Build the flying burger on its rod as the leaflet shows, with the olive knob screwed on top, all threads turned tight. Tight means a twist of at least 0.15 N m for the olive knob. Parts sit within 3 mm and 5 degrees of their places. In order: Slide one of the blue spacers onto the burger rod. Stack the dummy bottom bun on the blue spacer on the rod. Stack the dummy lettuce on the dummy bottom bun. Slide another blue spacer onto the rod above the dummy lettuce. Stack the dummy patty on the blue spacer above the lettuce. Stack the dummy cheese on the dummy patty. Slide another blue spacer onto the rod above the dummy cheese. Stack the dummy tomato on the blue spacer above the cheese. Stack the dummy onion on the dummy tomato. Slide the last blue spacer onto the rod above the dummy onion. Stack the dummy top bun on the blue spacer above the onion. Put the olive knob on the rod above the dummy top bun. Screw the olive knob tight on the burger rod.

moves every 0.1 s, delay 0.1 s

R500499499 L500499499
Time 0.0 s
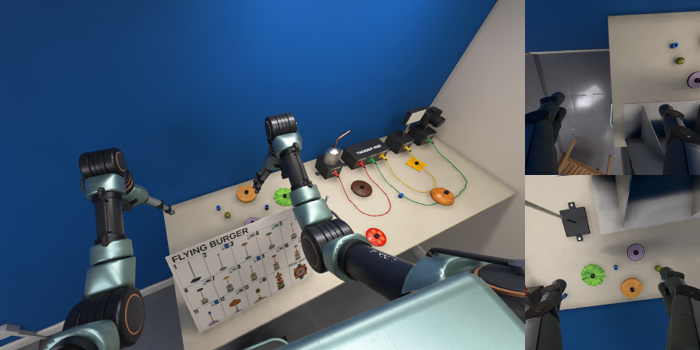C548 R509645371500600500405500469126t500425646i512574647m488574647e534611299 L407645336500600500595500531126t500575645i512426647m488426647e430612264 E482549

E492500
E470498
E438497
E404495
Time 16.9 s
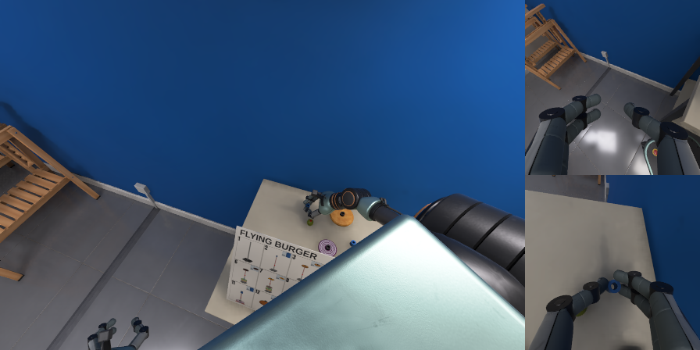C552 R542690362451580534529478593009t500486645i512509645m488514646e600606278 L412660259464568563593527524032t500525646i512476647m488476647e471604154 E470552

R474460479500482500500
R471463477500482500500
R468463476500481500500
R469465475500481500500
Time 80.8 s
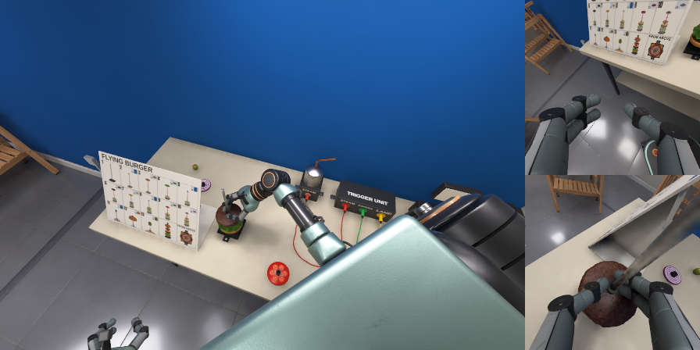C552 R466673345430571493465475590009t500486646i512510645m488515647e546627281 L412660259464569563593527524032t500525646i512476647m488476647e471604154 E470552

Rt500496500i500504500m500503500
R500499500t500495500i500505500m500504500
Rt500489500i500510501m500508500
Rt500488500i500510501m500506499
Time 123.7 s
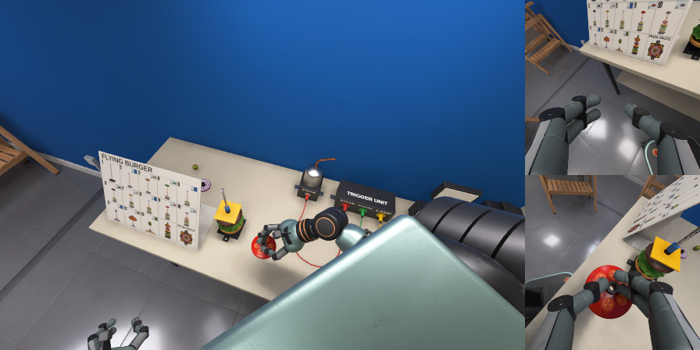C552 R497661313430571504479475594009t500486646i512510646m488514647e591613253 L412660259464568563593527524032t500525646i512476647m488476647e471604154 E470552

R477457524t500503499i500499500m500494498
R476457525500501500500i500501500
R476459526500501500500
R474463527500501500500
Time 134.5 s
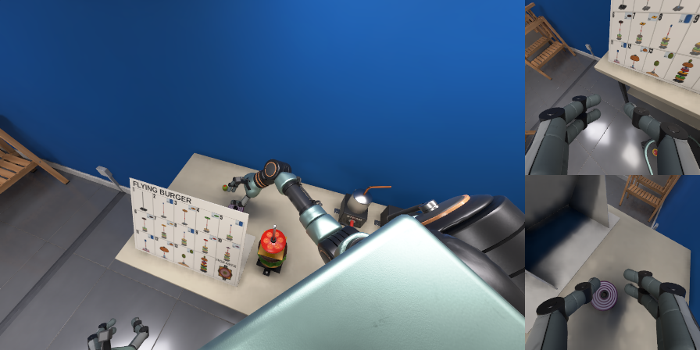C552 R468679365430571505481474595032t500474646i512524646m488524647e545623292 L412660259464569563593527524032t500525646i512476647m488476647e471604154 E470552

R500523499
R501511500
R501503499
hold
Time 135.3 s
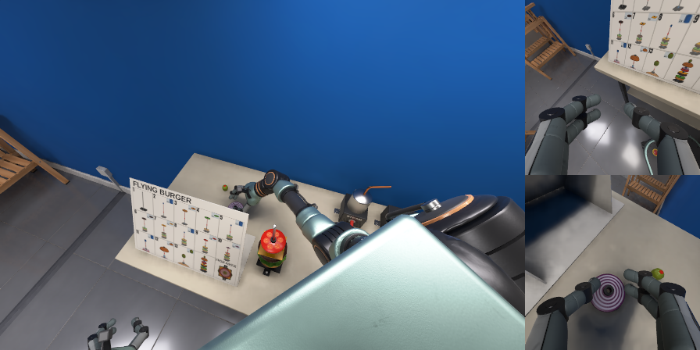C552 R469692365430572506481474595031t500475646i512523646m488524647e541622295 L412660259464569563593527524032t500525646i512476647m488476647e471604154 E470552

R500512500t500503499m500498499
R500511499t500506498i500496499m500496499
R500508499t500501500i500499500m500499500
R501504499t500498501
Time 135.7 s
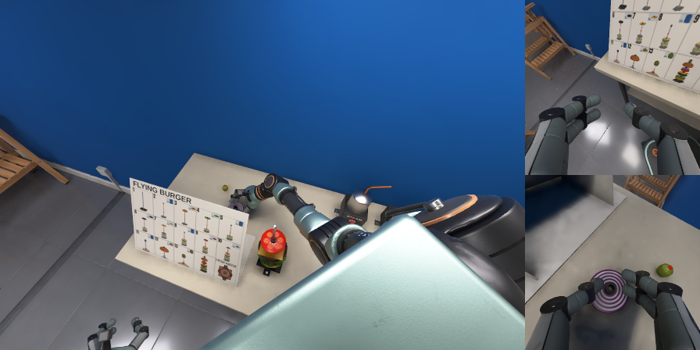C552 R468698366430571506481474595022t500481645i512520646m488520646e539621297 L412660259464569563593527524032t500525646i512476647m488476647e471604154 E470552

R501501499t500497501
hold
hold
hold
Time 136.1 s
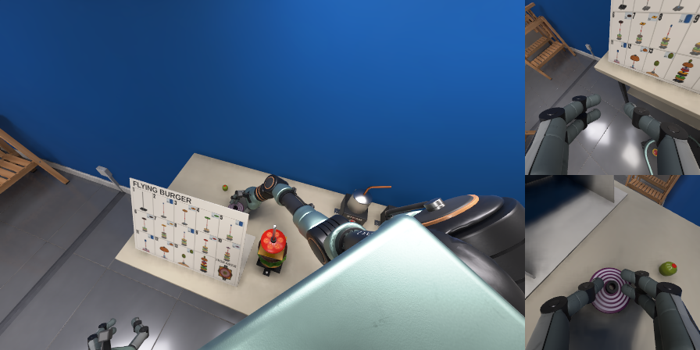C552 R468699366430572506482474595024t500479645i512519646m488520646e539621298 L412660259464569563593527524032t500525646i512476647m488476647e471604154 E470552

hold
R500500499t500505500i500496500m500495500
R500501498
R500502498t500505500i500496500m500495500
R500503499t500505500i500496500m500495500
Rt500501500i500498500m500499500
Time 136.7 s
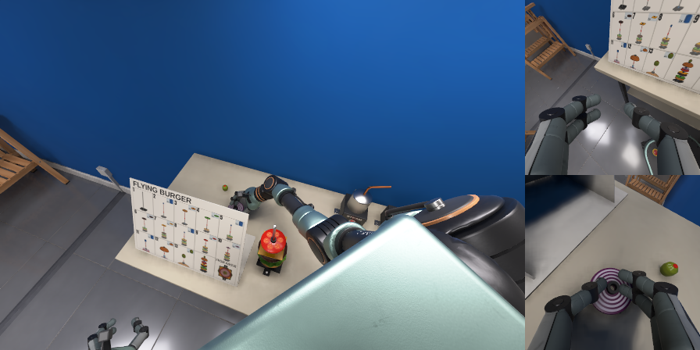C552 R468700366430571506482474595013t500485645i512515646m488515647e538620299 L412660259464569563593527524032t500525646i512476647m488476647e471604154 E470552

Rt500501499m500498499
Rt500503498i500498499m500496498
hold
Rt500503499i500497499m500495499
hold
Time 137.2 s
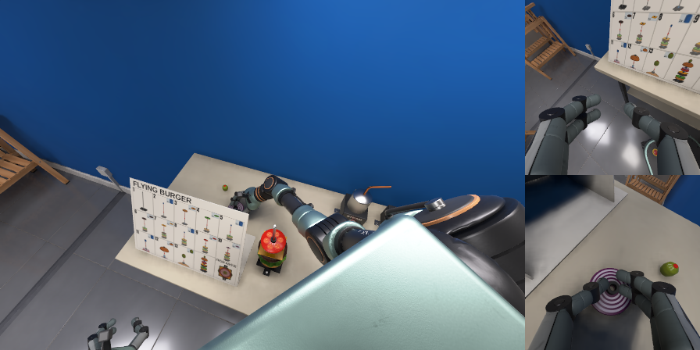C552 R468700366430571506482474595010t500486644i512512645m488515646e538620299 L412660259464569563593527524032t500525646i512476647m488476647e471604154 E470552

hold
R501499499
R501494499
R500488499t500502500i500501500m500496499
R499480499t500501500m500497499
R497473498500499500500
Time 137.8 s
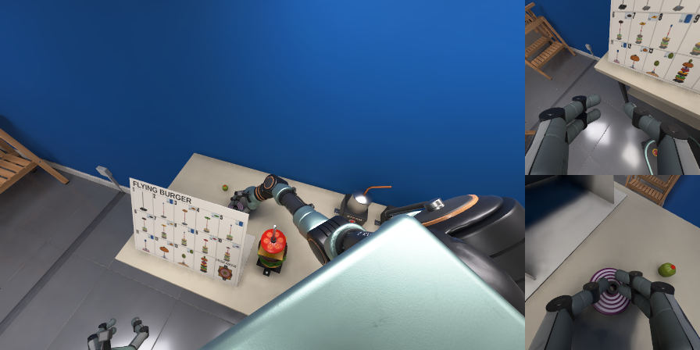C552 R468698365430571506481474595009t500486644i512511645m488515647e539621297 L412660259464569563593527524032t500525646i512476647m488476647e471604154 E470552

R493463498500497500500
R489456499500497500500
R485450499500497501500
R484449498500496501500
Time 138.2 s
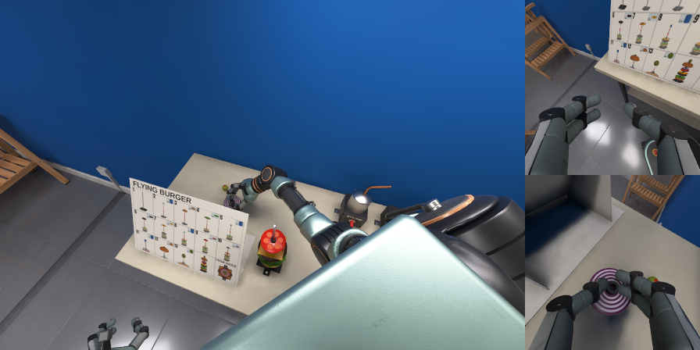C552 R465683365430572504479474594010t500486645i512512645m488515647e541623294 L412660259464569563593527524032t500525646i512476647m488476647e471604154 E470552

R484450498500496500500
R483449499500496500500
R482449498499495500500
R482451498499494500500
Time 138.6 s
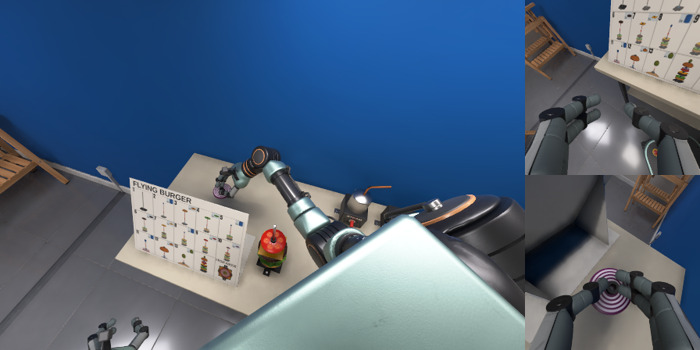C552 R458661365430571500474474593010t500486645i512512645m488515647e537622295 L412660259464569563593527524032t500525646i512476647m488476647e471604154 E470552

R481449498500494501500
R481450497500494501500
R483452497500494500500
R486457498500495500500
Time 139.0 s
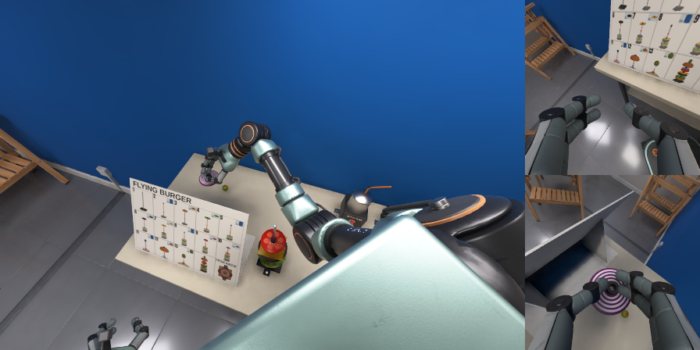C552 R450640364430571494466474590010t500486645i512512645m488515647e529618301 L412660259464569563593527524032t500525646i512476647m488476647e471604154 E470552

R489467498500496500500
R493477498500497500500
R497488498
R499496499
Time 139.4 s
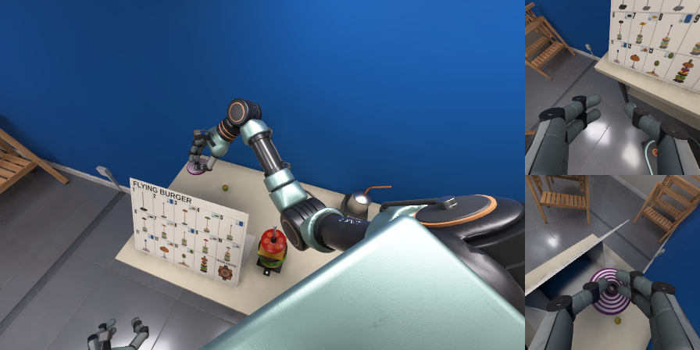C552 R445625363431572490460475588010t500486645i512512645m488515647e523613306 L412660259464569563593527524032t500525646i512476647m488476647e472604154 E470552

hold
hold
hold
B497504493
B491510482
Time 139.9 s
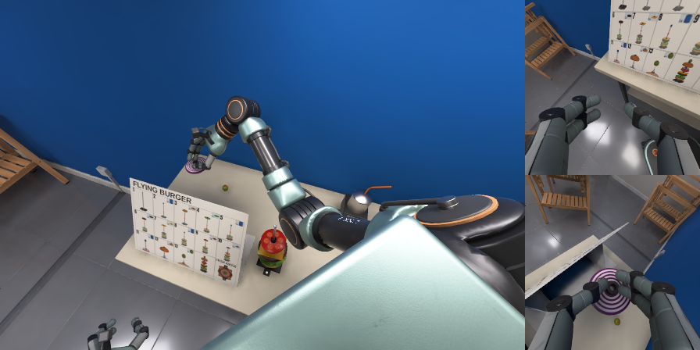C552 R444625363431571489460475588010t500486645i512512645m488515647e522612306 L412660259464569563593527524032t500525646i512476647m488476647e472604154 E470552

B485517469
B479524458
B474530446
B471535439
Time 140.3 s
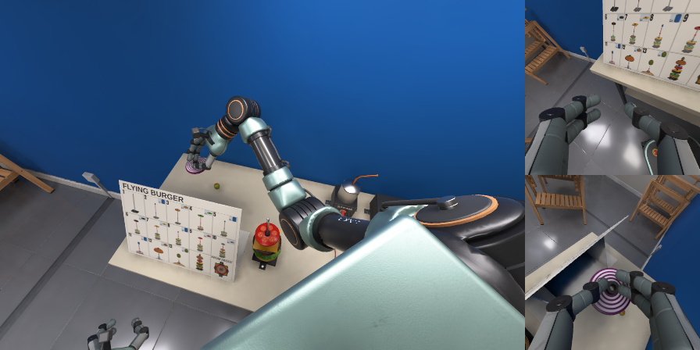C552 R444625362431571489460475588010t500486645i512512645m488515647e522612303 L412660258464569563593527524032t500525646i512476647m488476647e471603151 E470552

B468539431
B466542427
B465542425
B465544422
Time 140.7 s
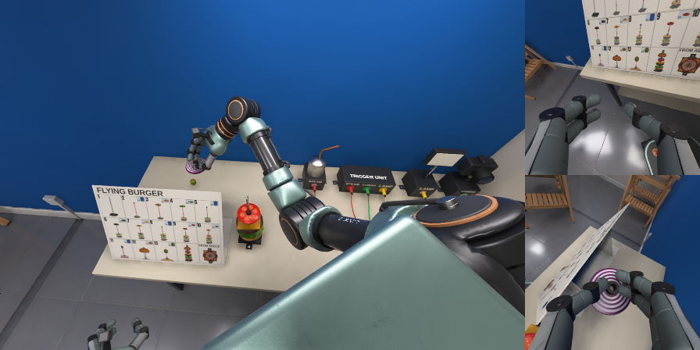C552 R444625363431571489460475588010t500486645i512512645m488515647e523612302 L412660259464569563593527524032t500525646i512476647m488476647e468604152 E470552

B467541427
B468539430
B471535437
B474531445
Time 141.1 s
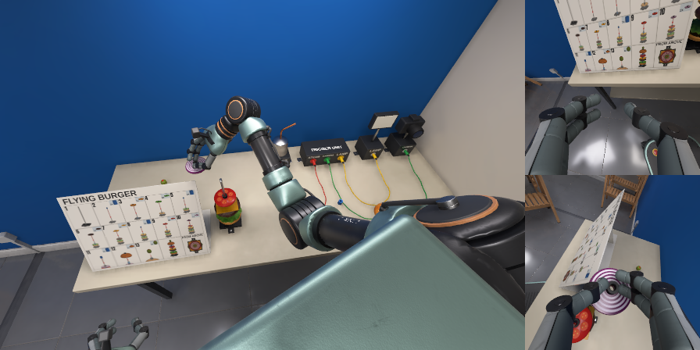C552 R444624364431571489460474588010t500486645i512512645m488515647e522612307 L412660259464568563593527524032t500525646i512476647m488476647e471604155 E470552

B479525455
B485517468
B490511480
hold
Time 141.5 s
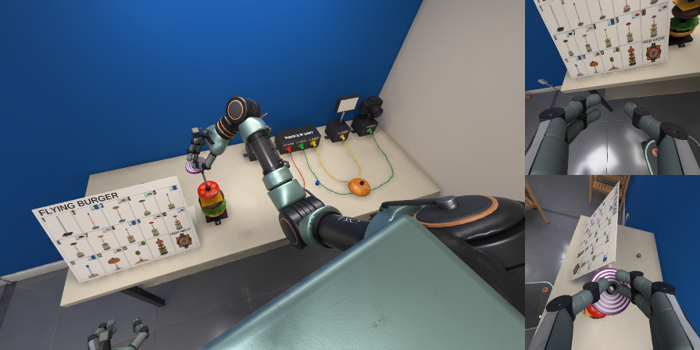C552 R444624364431571490460474588010t500486645i512512645m488515647e522613307 L412660260464568563593527524032t500525646i512476647m488476647e472604156 E470552

hold
B500500500
R501503501
R500505499
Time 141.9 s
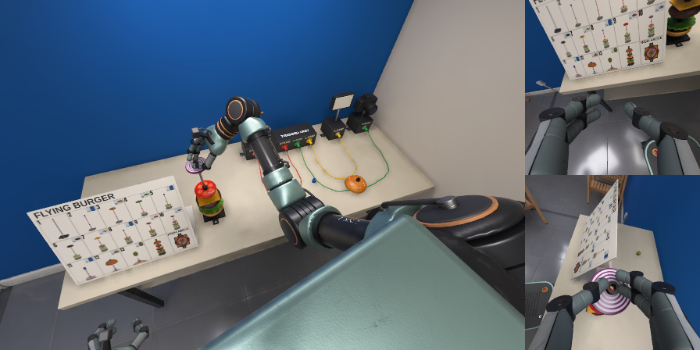C552 R444625363431571489460475588010t500486645i512512645m488515647e522612305 L412660259464569563593527524032t500525646i512476647m488476647e471604154 E470552

R500506497
R500507498
R501508500
R501507501
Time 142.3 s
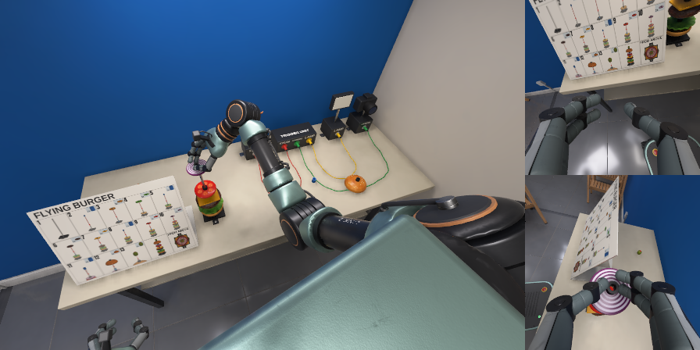C552 R444628364431571489460475588010t500486645i512512645m488515647e523613306 L412660259464568563593527524032t500525646i512476647m488476647e472604154 E470552

R501506501
R500505500
R500504499
R500503498
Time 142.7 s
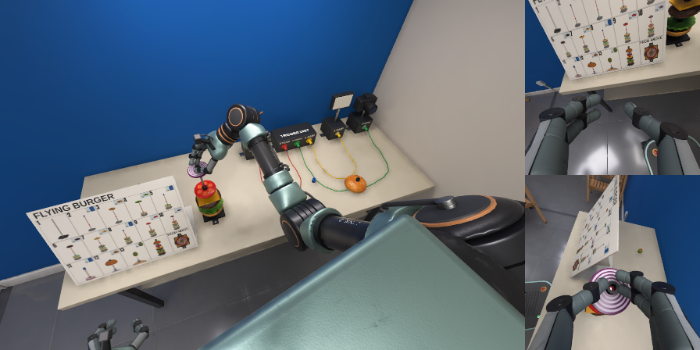C552 R444631364431571489460475588010t500486645i512512645m488515647e523613305 L412660259464569563593527524032t500525646i512476647m488476647e471604154 E470552

R501502499
hold
hold
hold
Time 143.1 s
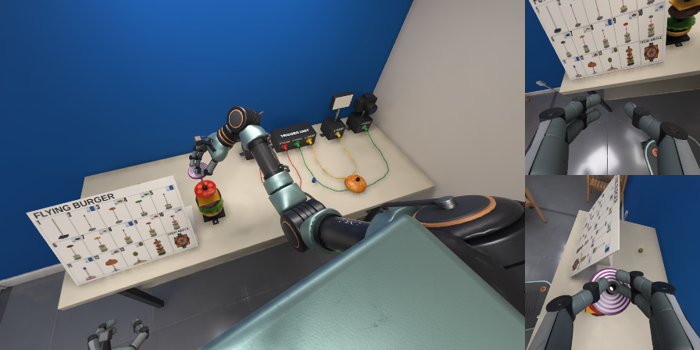C552 R444632364431571489460475588010t500486645i512512645m488514647e523614305 L412660259464569563593527524032t500525646i512476647m488476647e472604154 E470552

hold
hold
hold
hold
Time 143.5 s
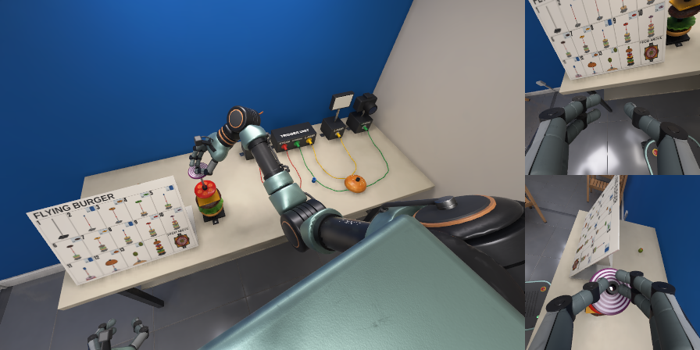C552 R444632364431571489460475588010t500486645i512512645m488514647e523614305 L412660259464569563593527524032t500525646i512476647m488476647e472604154 E470552

hold
R501506498
R501514498
R501519498
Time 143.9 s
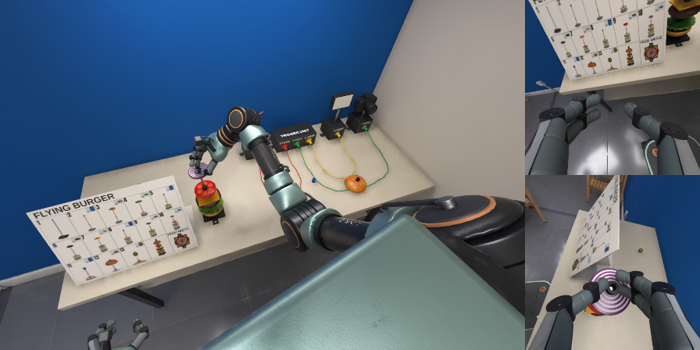C552 R444633364431571489460474588010t500486645i512512645m488514647e523614304 L412660259464569563593527524032t500525646i512476647m488476647e472604154 E470552

R501520499
R501526499
R501531499
R501527499
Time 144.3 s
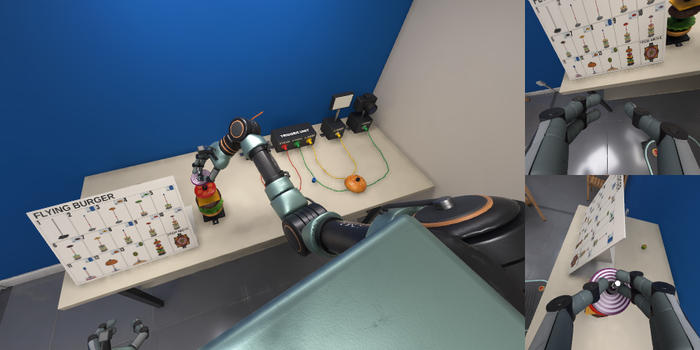C552 R444643364431571489460475588010t500486645i512512645m488514647e524615302 L412660259464569563593527524032t500525646i512476647m488476647e471604154 E470552

R501521499
R501515499
R501509499
R500503499
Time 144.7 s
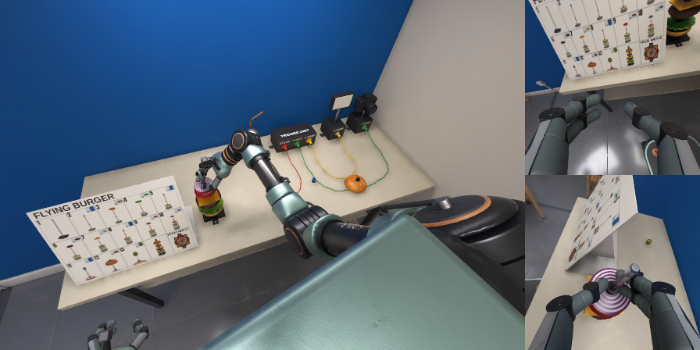C552 R444654364431571489460475588010t500486645i512512645m488514647e525616301 L412660259464569563593527524032t500525646i512476647m488476647e471604154 E470552

hold
R500499499
hold
Rm500498499
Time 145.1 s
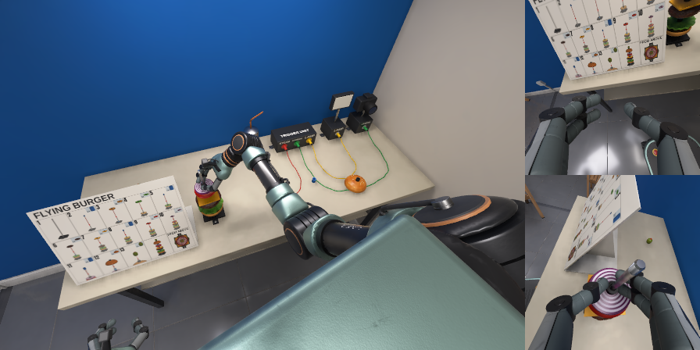C552 R444655364431571489460475588010t500486645i512512645m488514647e525616301 L412660259464569563593527524032t500525646i512476647m488476647e471604154 E470552

Rt500501500m500499500
Rt500499500i500501500m500501500
Rt500498500i500503500m500502500
Rt500496500i500504500m500504500
Rt500495500i500505500m500505500
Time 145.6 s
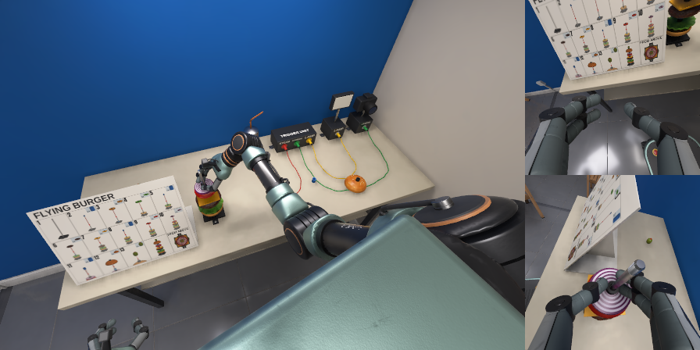C552 R444655364431571489460475588013t500484645i512514645m488516647e525616301 L412660259464569563593527524032t500525646i512476647m488476647e471604154 E470552

Rt500491500i500508501m500507500
Rt500491501i500508501
Rt500491501
Rt500493501
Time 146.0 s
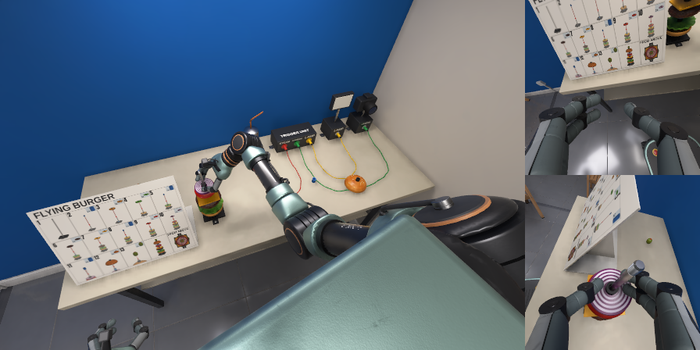C552 R444655364431571489460474588026t500478645i512521646m488522647e525616301 L412660259464569563593527524032t500525646i512476647m488476647e471604154 E470552

Rm500501500
R501500499t500496501
hold
R501499500
R501498501
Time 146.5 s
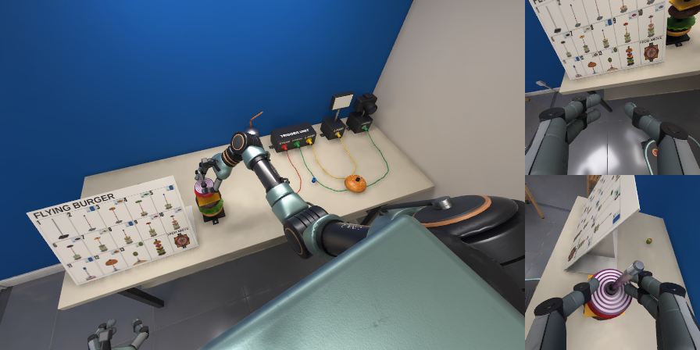C552 R444654364431571489460475588034t500473645i512523646m488524647e525616302 L412660259464569563593527524032t500525646i512476647m488476647e471604154 E470552

R503496502t500499500
R505493503
R510488505t500502500
R515485507t500503500
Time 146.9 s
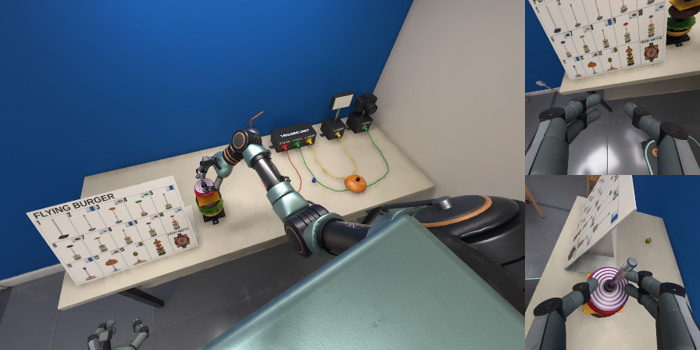C552 R445653365431571489460475588035t500471646i512523646m488524647e526616302 L412660259464569563593527524032t500525646i512476647m488476647e472604154 E470552

R520482507t500503500
R521480507
R517486505500503500500
R513494503500507500500
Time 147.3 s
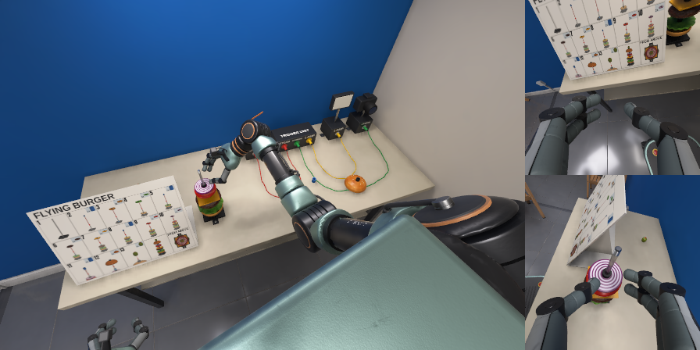C552 R453646368431571490460474588032t500474646i512523646m488524647e531615305 L412660259464569563593527524032t500525646i512476647m488476647e471604154 E470552

R520502506500511499500
R530508511500514499500
R539512514500517499500
R544514515500518499500
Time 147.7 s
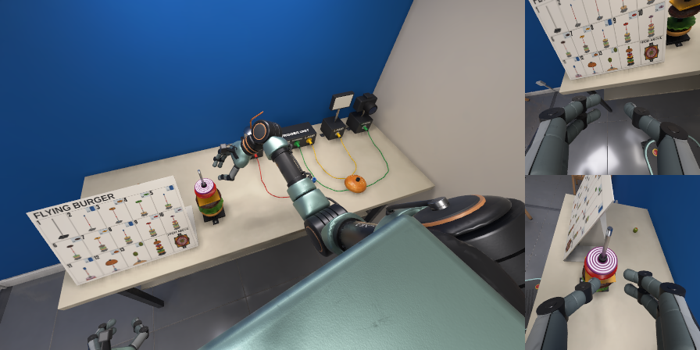C552 R462647372431572500474475593032t500475646i512523646m488524647e540618303 L412660259464569563593527524032t500525646i512476647m488476647e472604154 E470552

R547515515500518499500
R547516515500518499500
R546517515500518498500
R544517514500518498500
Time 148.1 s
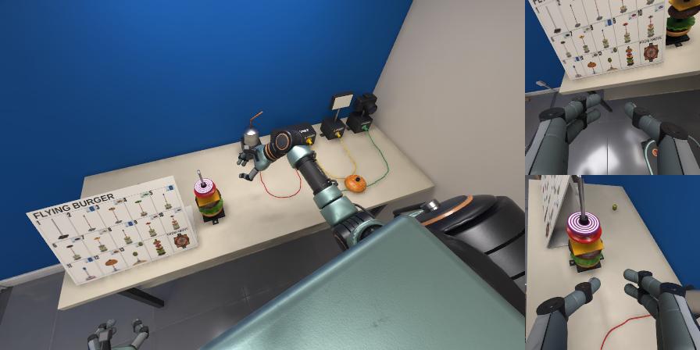C552 R483654381436574520503476597032t500475646i512523646m488524647e560620298 L412660259464569563593527524032t500525646i512476647m488476647e471604154 E470552

R543517512500518499500
R544518512500519499500
R544518512500519499500
R543519512499518499500
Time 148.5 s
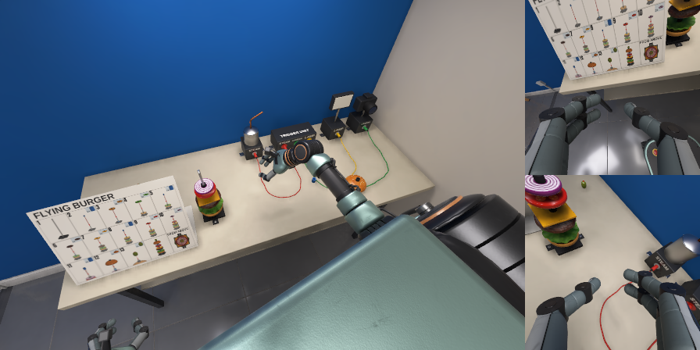C552 R500661386443575534525476594032t500475646i512523646m488524647e570618296 L412660259464569563593527524032t500525646i512476647m488476647e471604154 E470552

R543520511499518498500
R542520511499518498500
R542521511499518499500
R543521512499518499500
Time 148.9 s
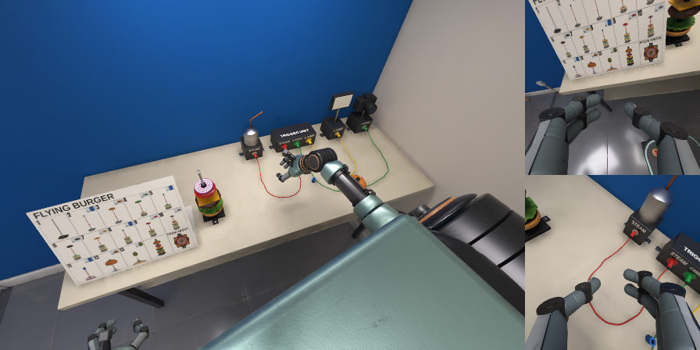C552 R519670392456577547549477584032t500475646i512523646m488524647e579616293 L412660259464569563593527524032t500525646i512476647m488476647e471604154 E470552

R543522512499518498500
R543523512499519498500
R542523512499519499500
R541523513499518499500
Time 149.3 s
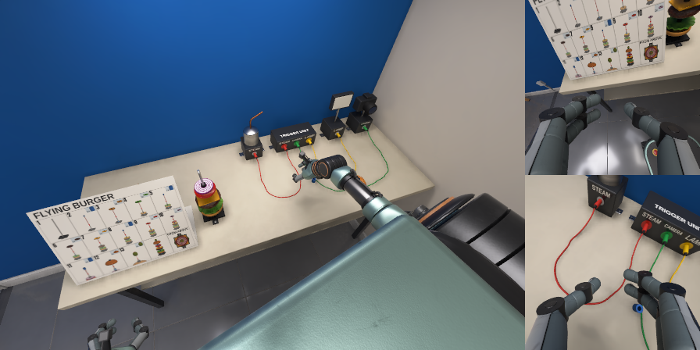C552 R538680398471578555570478568032t500475646i512523646m488524647e582614294 L412660259464569563593527524032t500525646i512476647m488476647e471604154 E470552

R534520511499517499500
R528517509499516499500
R517510505499512499500
R508504502500508499500
